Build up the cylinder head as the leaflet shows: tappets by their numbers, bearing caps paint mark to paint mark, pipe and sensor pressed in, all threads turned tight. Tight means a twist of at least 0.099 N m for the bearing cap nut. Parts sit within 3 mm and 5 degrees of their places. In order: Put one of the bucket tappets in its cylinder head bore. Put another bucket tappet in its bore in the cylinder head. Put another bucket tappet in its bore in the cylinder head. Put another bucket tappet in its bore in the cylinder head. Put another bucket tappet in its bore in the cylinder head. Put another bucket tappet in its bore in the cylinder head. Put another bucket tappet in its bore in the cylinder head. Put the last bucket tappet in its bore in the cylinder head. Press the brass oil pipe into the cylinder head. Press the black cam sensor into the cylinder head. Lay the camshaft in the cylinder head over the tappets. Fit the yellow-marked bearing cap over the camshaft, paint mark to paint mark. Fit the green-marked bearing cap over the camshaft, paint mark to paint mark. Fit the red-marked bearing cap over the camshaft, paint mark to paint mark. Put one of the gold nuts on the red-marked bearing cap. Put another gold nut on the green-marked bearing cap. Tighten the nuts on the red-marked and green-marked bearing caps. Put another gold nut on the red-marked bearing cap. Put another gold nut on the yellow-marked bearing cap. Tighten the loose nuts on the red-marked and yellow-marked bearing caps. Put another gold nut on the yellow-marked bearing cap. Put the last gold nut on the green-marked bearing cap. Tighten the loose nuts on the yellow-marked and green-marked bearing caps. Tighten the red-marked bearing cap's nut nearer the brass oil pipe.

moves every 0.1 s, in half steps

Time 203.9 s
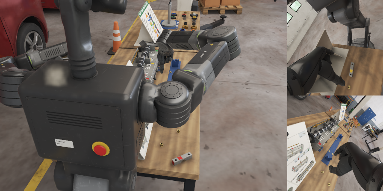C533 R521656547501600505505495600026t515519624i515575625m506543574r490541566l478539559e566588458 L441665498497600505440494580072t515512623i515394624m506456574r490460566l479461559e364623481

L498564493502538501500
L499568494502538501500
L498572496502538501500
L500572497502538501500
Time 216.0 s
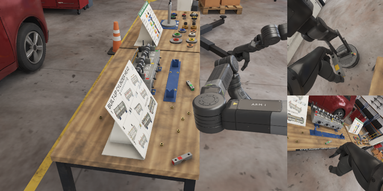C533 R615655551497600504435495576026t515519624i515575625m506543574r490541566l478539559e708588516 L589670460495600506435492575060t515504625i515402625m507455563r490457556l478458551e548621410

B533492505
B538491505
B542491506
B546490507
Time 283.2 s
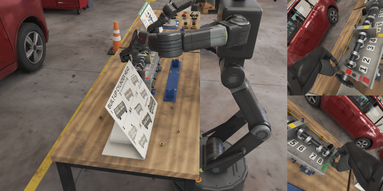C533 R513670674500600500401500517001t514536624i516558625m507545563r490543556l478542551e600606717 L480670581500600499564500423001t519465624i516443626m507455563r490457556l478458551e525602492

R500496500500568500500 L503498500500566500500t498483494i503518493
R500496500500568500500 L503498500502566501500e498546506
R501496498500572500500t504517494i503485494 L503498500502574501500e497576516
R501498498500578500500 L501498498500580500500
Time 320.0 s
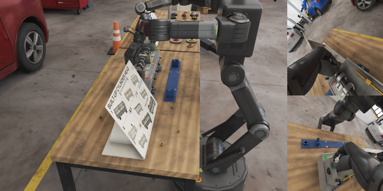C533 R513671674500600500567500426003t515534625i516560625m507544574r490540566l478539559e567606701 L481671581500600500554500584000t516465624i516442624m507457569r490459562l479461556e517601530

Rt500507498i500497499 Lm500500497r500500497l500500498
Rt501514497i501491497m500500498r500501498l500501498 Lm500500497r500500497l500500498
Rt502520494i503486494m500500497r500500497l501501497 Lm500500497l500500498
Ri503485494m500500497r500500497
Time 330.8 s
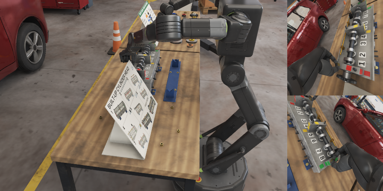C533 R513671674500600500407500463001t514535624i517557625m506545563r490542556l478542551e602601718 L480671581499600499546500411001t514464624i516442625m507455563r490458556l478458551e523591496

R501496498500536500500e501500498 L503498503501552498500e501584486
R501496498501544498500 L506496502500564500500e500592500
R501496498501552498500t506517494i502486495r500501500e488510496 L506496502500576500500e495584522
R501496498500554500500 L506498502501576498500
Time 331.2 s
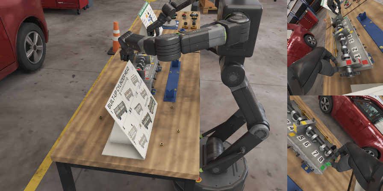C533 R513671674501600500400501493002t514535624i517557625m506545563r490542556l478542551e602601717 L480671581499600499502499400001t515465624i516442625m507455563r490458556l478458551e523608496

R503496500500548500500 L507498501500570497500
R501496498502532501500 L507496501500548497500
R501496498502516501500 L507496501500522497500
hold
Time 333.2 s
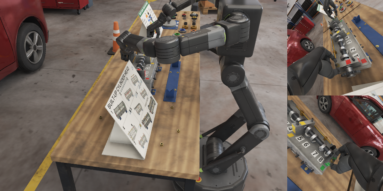C533 R513671674500600500400500490012t515528624i515565625m507544572r490541563l478540558e602603717 L480671582500600500500500400011t515472624i515435625m506457571r490459562l479461558e523610496

Rm500500502r500500502l501500501 Lr500500502l500500502
R503498497r500500502 Lm500500502r500500502
Lm500500501r500500502
Rr500499501l500499501
hold
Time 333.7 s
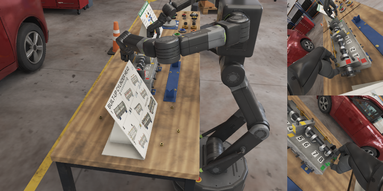C533 R513671674500600500400500490012t515528624i515565625m507544574r490540566l479539559e602603718 L480671581500600500500500400011t515472624i515435626m506457574r490459566l478461559e523610496

R501498498500502500500t500505500i500496500 L501498498500502500500t500496501i500507500
R501498498500508500500 L501498498500506500500
R501498498500510500500t500505500i500496500 L503498497500506500500t500496500i501507499
Rt500505500i500495500 L503498497t500494500i501507500
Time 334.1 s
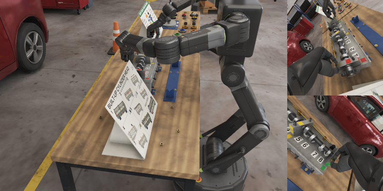C533 R513671674500600500400500495005t515533625i516561625m507544574r490540566l479539560e602603717 L480671582500600500496500400004t515468625i516441626m506457574r490459566l478461559e523610497

R501498498500502500500t500505500 Lt500494500i500502500
R501498498500502500500t500499500i501495500 Lt500499500i500504499
Rt500506498i501495498 L501500498500502500500t501491496i502512495m500500499r500500499l500500499
Rt501515495i502487495m500500498r500500498l501501498 L501500498t502483493i504521491m500500497r500500497l501500497
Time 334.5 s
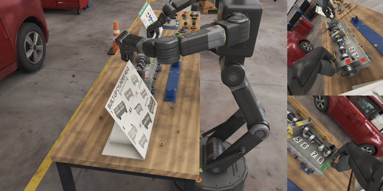C533 R513671675500600500400500496002t515534625i516558625m507544574r490540566l479539560e602603717 L480671582500600500496500400002t515466624i516443626m506456574r490459565l478461559e523610497

R503498497501516498500t502523491i503480491m500500497r500500497 L503498497500514500500t503477490i505525488
R503496497500542500500t502525490i504479491m500500497r500500497l501500497e477496494 L503496497500536500500i504524489m500500497r500500497l501499497
R503496497500560500500m500500497r500500497l500500497 L503496497500552500500m500500497r500500497l500500498
R501496498502564501500t504523491m500500497r500500497 L503498497500558500500t502478492m500500497l500500498
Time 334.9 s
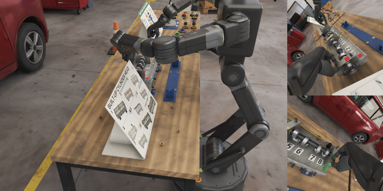C533 R513671674500600500404500528000t513536624i516557625m507544570r490540562l479539556e598603717 L480671582500600500468500405000t517465624i516443626m506456569r490459561l479460555e522612502

R503498500502566501500m500500497r500500497l500500498 L503498497500560500500m500500497r500500497l500500498
R503496500500568500500m500500497r500500497l501501498 L503496497500560500500
R503496500501568498500 L504498498500560500500t499479492m500500497r499499497l500499498
R503498500501566498500t507523491m500500497r500501497l500501498e437506473 L505498497499558502500
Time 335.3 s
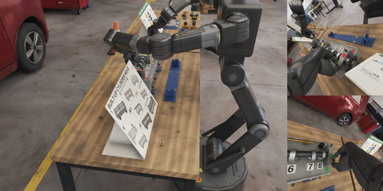C533 R513671674500600500429500570000t511535624i517557625m507544566r490540559l479540554e587605713 L480671582500600501431501428000t521465624i516443626m506456566r490459558l479459553e519614515

R504498498501564498500 L507498495497556500500t496479492m500500497l500499498
R506496499500560500500t510524491m500500497l500500498 L505498494497554500500t494479491m500500497r500499498
R506496499500544500500 L506498492498542499500t491480492i505526488m500499498
R507496498501522498500t513524490m500501498r499501499l500501499 L508498491497520500500
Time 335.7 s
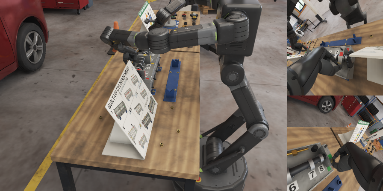C533 R513671675499600499459500591000t509535624i517556625m507544563r491541557l479541551e578607708 L480671583500600502411501454001t525464624i516442626m507455563r490458556l478459551e518613529

Lt487480492m500499499r500499500l500499499
hold
Rt511523491r500502499
Rt504511497i501491497r500501500 Lt503490497i502513496
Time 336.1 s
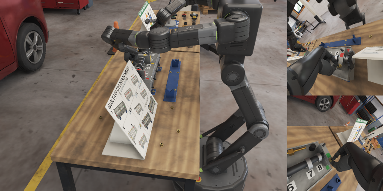C533 R515671675501600500460500592000t515538623i516555624m507545562r490542556l478542551e577607708 L481671583500600501411501455000t508454620i517449624m507455562r490457556l478458551e518613530

Rt498499500i500501500r500499500 L497498485t513510504i499493502m500500501r500501500l500501500
Rt497497500i500502500 Lt512516504i498488501m500500502r500502503l501502503
R492496494t498497500i500502500 Lt509517504i498489500
Rt500497500i500501500 Lt509522505i499491500m500503504r500501504
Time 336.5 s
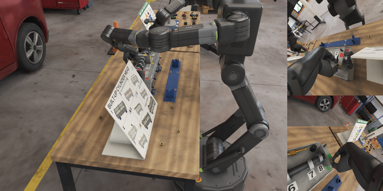C533 R514671675500600500460500592002t511534624i516558625m507545562r490541556l478542551e577607707 L481670583500600501411501455000t511462622i515439625m507455564r490459558l478460553e518612530

Rt501498500i500502500 Lt509518503m500501504l500501505
Rt503495500i500505500m500499504r500500502l501498502 Lt502507501m500503505
Rt504494501i500506500r500499506l501497503 Lt498498500m500500506r500500502
Rt503496501i499506500m500499508r500499505l500498505 Lt496495500r500500502l501500502
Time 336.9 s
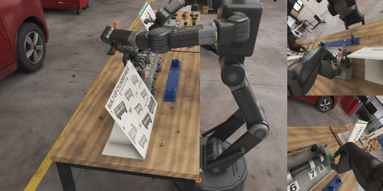C533 R513671674500600500460500592011t514528624i516565625m507544566r490540560l479539554e577607707 L481671581500600500411500455014t517475625i515434625m507458571r490459562l478461558e518613529

Rt501499500i499502500m500500504 Lt497495500m499499504r500500502
Rr500500502l500500503 Lr500500502l501500502
R501498498i500498500m499500502r500500502 L503498500r500500502l500500501
Rr500500502l501500502 Li500501500m500499501r500500502
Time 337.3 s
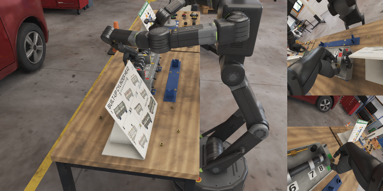C533 R513671675500600500460500592012t515528624i515566625m506544570r490540563l478539557e577607708 L481671582500600500411500455011t515472625i515434626m506457574r490460564l479461560e518613530

Ri500499500r500500502 L503496500r500500502
Rm500500502r500500502l500500502
Rm500500502
R501498498500498500500m500500502 L503498497500494500500
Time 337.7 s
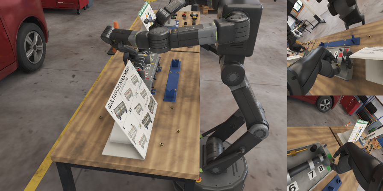C533 R513671675500600500460500591011t515528624i515566625m506543573r490540565l478539559e577607708 L481671582500600500411500454011t515472625i515435626m506456575r490460566l479461560e518613530

R501496498500484500500m500500502e509490508 L501498498500462500500e500498452
R501496498502470501500 L501500496500426500500
R503496497502464501500 L502498494500408500500
R501496496500462500500 L501496496502404501500e520500393
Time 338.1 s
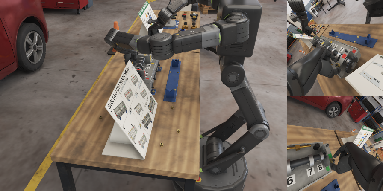C533 R513671675500600500441500581011t515528624i515566625m506543574r490540566l478539560e581605710 L480671582500600499446499416011t515472625i515435626m506456575r490460566l479461560e519613514

R501498498500462500500 L501496498502402501500
R502498501499462502500 L501498498503404500500e523476414
R503498500499466502500 L501498498504412501500
R501496498500470500500 L501496498502420501500e513458459
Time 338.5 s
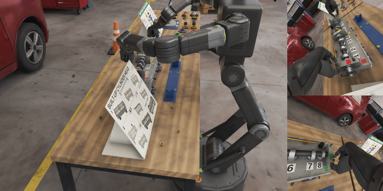C533 R513671675500600500422500563011t515528624i515566625m506543574r490540566l478539560e588605713 L480671582500600499510499401011t515472625i515435626m506456575r490460566l479461560e523609496

R501496498500472500500 L503496500502428501500
R500498500500474500500 L501498498503434500500
R501502498500476500500 L503502497501438498500e503482490
R501498498499476502500e521500506 L503496500500440500500e501502496
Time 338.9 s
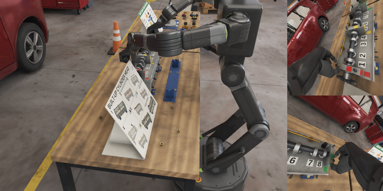C533 R513671675500600500411500546011t515528624i515565625m506543574r490540566l478539560e592604715 L480671581500600500555499417011t515472625i515435626m506456575r490460566l479461560e524601493

R504498498499476502500 L504498498500440500500
R501496498500482500500 L498492499502450501500
R501500498 L500502497500472500500
R501498498500498500500
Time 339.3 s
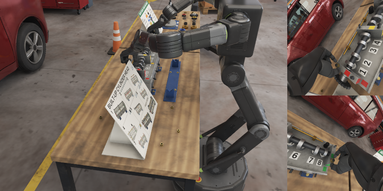C533 R513671675500600500407500537011t515528624i515565625m506543574r490540566l478539560e595603716 L480671581500600500577500436011t515472625i515435626m506456575r490460566l479461560e524603493

L501498498
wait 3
L503498497
hold
hold
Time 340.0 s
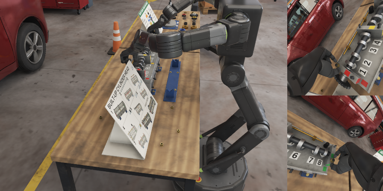C533 R513671675500600500407500537011t515528624i515565625m506543574r490540566l478539560e595603716 L480671581500600500577500436011t515472625i515435626m506456575r490460566l479461560e524603493

hold
R501498496500504500500t500503500i500496500 L501498498500504500500t500494500i500505500
R501498496500508500500t500504500i500495500 L500500497500506500500
Ri500495500 L501500496502506501500t500494500i501506500
Rt500503500i500495500 Li501506500
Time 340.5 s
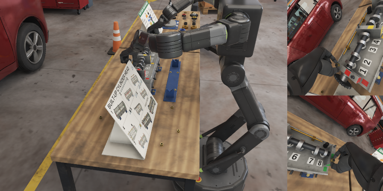C533 R513671675500600500408500540006t515532624i515561625m506543574r490540566l478539560e594603715 L480671581500600500574500433004t516467625i516440626m506456575r490460566l479461560e524603492

R501498498500502500500t500503500i500495500 Lt500499499i501506500
Rt500503500i501495500 Lt500494498i501505498
R501498498t501500500i500498499 L501500498t501485495i502513495m500500497r500500498l500500498
R503498497502504501500t501509497i502490496m500500499r500501499l501500499 L501500498498506499500t502476491i504521490r500500497l501500497
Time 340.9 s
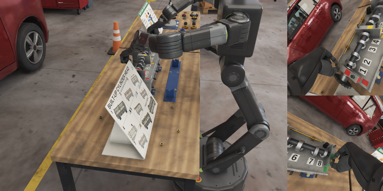C533 R513671675500600500409500541003t515532624i516558626m506543574r490540566l478539560e594603715 L480671581500600500574500433002t515466624i516442626m506456574r490460565l479461559e525603492

R503498497502522501500t502518494i503482493m500500497r500500497l501500497 L503498497498530499500t503475490i504522490m500500497
R503498497500540500500t502523491i504478490 L503498500500554500500i501522490m500500497r500500497l501499497
R501496498500548500500t502521492i504478490m500500497r500500497l501500497 L497496497500564503500t504477491m500500497r500500497
R501498498500550500500t503521492i504477490m500500497r500500497l501501497 L491496492500564503500t504477491m500500497l500500498
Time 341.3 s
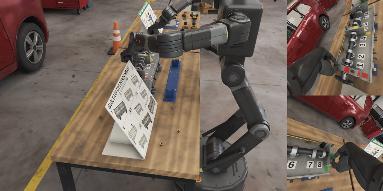C533 R513671675499600500421500562000t514535624i518557625m506544571r490540562l479539557e588605713 L482671582501600499548499412000t515464624i517446624m506456570r490460561l479460555e525603492

R500498497501550498500m500500497e455500482 L491496492502564501500i503518492m500500497r500500497l500500498
R501498498501550498500t505521492m500500497r500500497l500500498 L491496492502566501500
R503498497501548498500t508521492m500500497l500500498 L492496494502564501500t498478491m500500497r500499497l500499498
R504498498501544498500 L494496498502558501500
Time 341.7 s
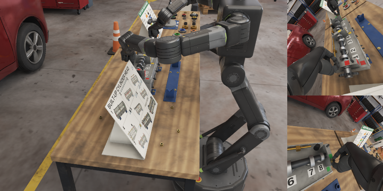C533 R513671674499600500449499586000t510535623i516556625m506544567r490540559l479539553e579606709 L482671581501600500503500400000t519459623i521449624m506456566r490459558l479460553e524610496

R504498498498528499500m500500497r500501498l500501498 L492494501502538501500t499481492i499516492m500500497l500499498
R504498498498510499500t512521492m500500497 L490494502m500499498r499499499
Lm500499498l500499499
Rm500501498r499501499l500501499 Lt500481492r499499499
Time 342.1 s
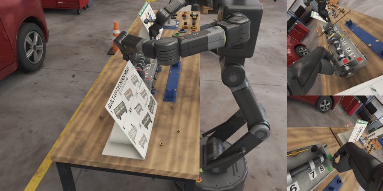C533 R513671674499600500460500592000t510535623i517557625m506544564r490541557l479540552e576607707 L483672581502600500485500401000t518458623i517452622m506455563r490458557l478459551e523612499

Rt510517494i503482493 Lt500481492r500499499
Rt504507498i501493498m500500501r500501500 Lt498488494i501507496m500500502r500500501l500501501
R501496496500498500500t498500500i499500500m500499501r501499501l500499501 Lt497501499i499494501m500502506r501503503l501502503
R498498496t497499500i498500500 Lt496512501i498484503m500500507r500503507l501502504
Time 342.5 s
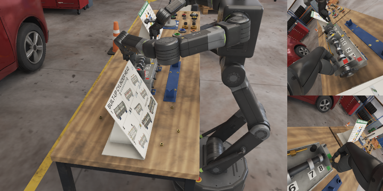C533 R514671675500600500460500592001t512535623i517559626m506544564r490541557l478541551e577607708 L483672581502600500485500401000t519458622i518452622m506456565r490459558l478459552e522612499

R497498497t498497500i499500499 Lt496515502i498482503m500500504r500501508l501502507
Ri500501499 Lt495514502i497482503m500500502r500499505
Rt501494500i500505499m500500501r500500501 Li499493501m500500502r500499503
R503496497500500500500t503495500i499506499m500498503r500499502l501499504 Lt499501500i499499500m500500502
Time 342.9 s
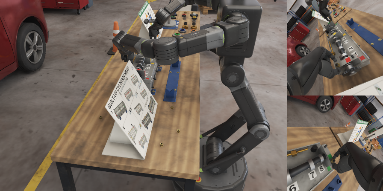C533 R513671675500600500459500591006t509531623i516561625m506544564r491540558l478540552e577606708 L480671582501600500486500401015t514474625i515432626m506456570r490460565l479461559e522612499

Rt505495501i499505500m500500507r499501505l501499503 Lt501498500i500502500m500500502
Rt504499501i499502500m500500506r499500504 Lm500500502
Rm500500504l500500502 Li500502500m500500502
Rm500500502r500500502 L501498498t500499500m500500502
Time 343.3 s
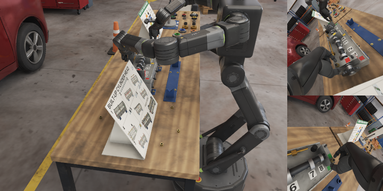C533 R513671674500600500459500591012t514528624i515566625m507543571r490540562l479539556e577606708 L480671581500600500486500401012t515472625i515434626m506456573r490460566l479461559e522612499

Rm500500502r500500502l500500502
Rm500500502r500500502l500500502 L501498498500496500500e501492498
R503498500r500500502 L501496498499472502500e505472481
Rm500501502r500500502l500500502 L501496498499442502500
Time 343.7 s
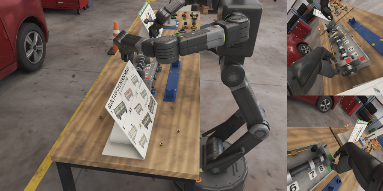C533 R513671674500600500459500591011t514528624i515566625m507542573r490540565l478539558e577606708 L480671582500600500495500400011t515472625i515435625m506456574r490460566l479461559e523609498

L503500497500428500500
L503496497502430501500e508452481
Re497496497 L503496497502434501500
Re498504499 L502496501501438498500e502486494
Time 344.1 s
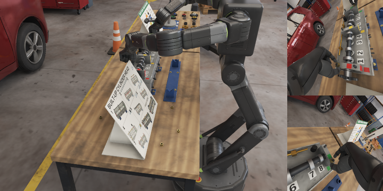C533 R513670674499600500459500591011t514528624i515566625m507543574r490540566l478539559e577605707 L480670581499600500544500410011t515472625i515435625m506456574r490460566l479461559e524600493

L504504498500436497500e500516500
L501494498500434500500
L501496498500448503500
L500496500500474503500
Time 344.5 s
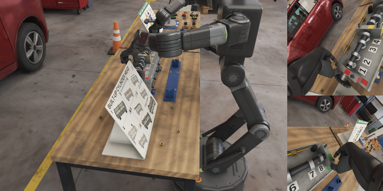C533 R513671674500600500459500591011t514528624i515566625m507543574r490540566l478539559e577606708 L480671581500600500578500437011t515472625i515435625m506456574r490460566l479461559e524602493

L500498500500492500500
hold
hold
L503498500500506500500t500495500i500505500
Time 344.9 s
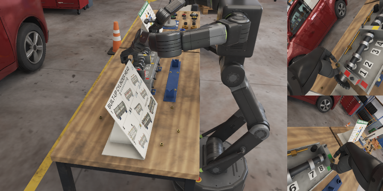C533 R513671675500600500459500591011t514528624i515566625m507543574r490540566l478539559e577606708 L480671581500600500580500440011t515472625i515435625m506456574r490460566l479461559e524603493

L504498501502508501500
L503498500502506501500t500494500i501506500
L501498498500504500500t500495500i501506500
L501498498t500499500i501506500
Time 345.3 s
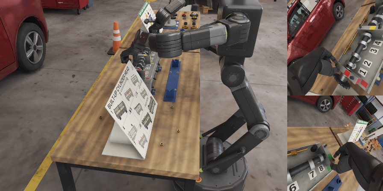C533 R513671674500600500459500591011t514528624i515566625m507543574r490540566l478539559e577606708 L480671581500600500577500437003t515467625i516441626m506456574r490460566l479461559e524603493

Lt500495499i500504499
Lt501486495i502512495m500500498r500500498l500499499
L503500497500506500500t502477491i503520491m500500497r500500497l500500497
L504500498500530500500t503475490i504522490m500500497l501500497
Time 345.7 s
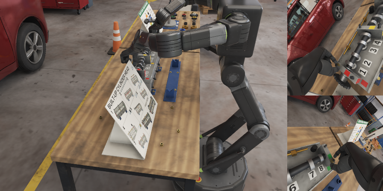C533 R513671675500600500459500591011t514528624i515566625m507543574r490540566l478539559e577606708 L480671581500600500576500435001t515465624i516443625m506456572r490460564l479461558e524602493

L501498498500554500500m500500497r500500497l501499497
L501498498500564500500t503477491m500500497r500500497l501499498
L503498500500564500500m500500497l500500498
L503498500500566500500t500478491m500500497r500500497l500500498
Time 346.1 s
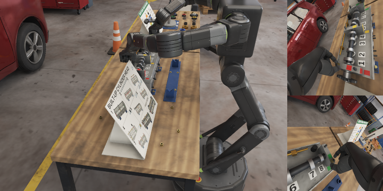C533 R513671674500600500459500591011t514528624i515566625m507543574r490540566l478539559e577606708 L480671581500600499543499410000t518464624i518442626m506456569r490460561l479460555e524603492

L504498501500570500500
L504498501502570501500t497478491m500500497r500499497l500499498
L504498501503564500500
L498496499502544501500m500500497e489514532
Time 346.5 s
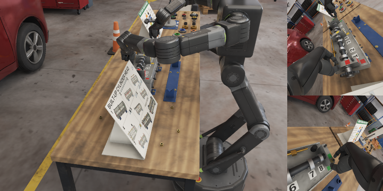C533 R514671674500600500459500591011t514528624i515566625m507543574r490540566l478539559e577606708 L481671582500600500495500400000t518463624i518446625m507456565r490459558l479460552e523610497

Lt498479491m500499498r499499499l500499499
L490494500500504503500t499480492m500499498
hold
Lr500499499
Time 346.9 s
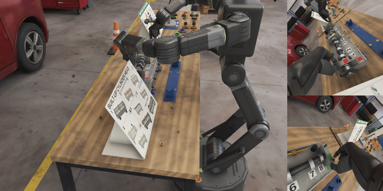C533 R514671674500600500459500591011t514528624i515566625m507543574r490540566l478539559e577606707 L482671581501600500485500401000t519460623i519454621m507455563r490458556l478459551e523611499

Lt499481492
Lt499485494i500507497m500501502r500499500l500500501
L487494503500496503500t498497498i499496501m500501505r500502503l500500503
Lt497509501i498483504m500501510r500500505l501502507
L486494502t497511501i497481504m500501509r500502508l500502504
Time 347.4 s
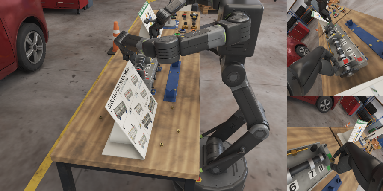C533 R514671674500600500459500591011t514528624i515566625m507544574r490540566l478539559e577606707 L482671581502600500486500401000t517464624i519452621m507456570r490459560l479460556e523611499

L486494502500500503500t496512501i496478504m500500506r500501506l500501502
Lt498506501i496476505r500501504l500500502
L489496504i495480503
Li499499500
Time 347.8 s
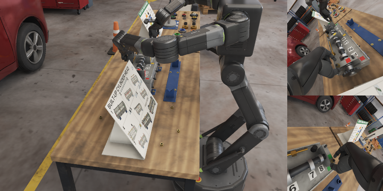C533 R513671675500600500459500591011t514528624i515566625m507543574r490540566l478539559e577606707 L480671582501600500486500401016t514473625i514427626m507456574r490460566l478460558e522610500

Lt501499500i501506500l501500501
hold
hold
hold
